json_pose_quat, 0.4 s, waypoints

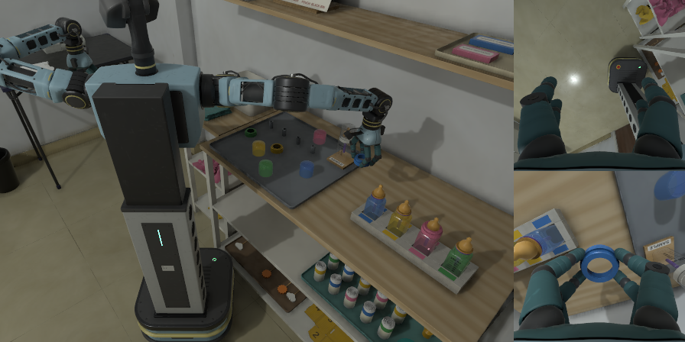R -1 -705 172, 1 1 -100, 95 31 1, 38, tips 19 -26 130, 19 28 131, -19 28 131, -19 -27 131. L 328 341 290, 0 0 -100, 0 -100 0, 112, tips 19 66 131, 19 -66 131, -19 -66 131, -19 66 131. Base. Camera -974 -339 893, 78 0 -62, 0 -100 0
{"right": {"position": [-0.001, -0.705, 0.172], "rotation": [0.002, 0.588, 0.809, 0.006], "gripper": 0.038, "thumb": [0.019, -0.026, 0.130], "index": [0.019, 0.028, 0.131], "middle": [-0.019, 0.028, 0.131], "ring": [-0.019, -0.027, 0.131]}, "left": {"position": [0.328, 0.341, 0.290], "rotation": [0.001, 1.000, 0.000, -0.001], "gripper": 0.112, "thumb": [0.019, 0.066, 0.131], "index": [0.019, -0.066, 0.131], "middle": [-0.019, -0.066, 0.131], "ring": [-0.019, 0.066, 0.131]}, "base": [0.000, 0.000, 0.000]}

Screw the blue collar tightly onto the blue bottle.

{"right": {"position": [-0.129, -0.736, 0.198], "rotation": [0.001, 0.404, 0.915, 0.000], "gripper": 0.023, "thumb": [0.019, -0.013, 0.126], "index": [0.019, 0.005, 0.123], "middle": [-0.019, 0.005, 0.124], "ring": [-0.019, -0.006, 0.123]}}
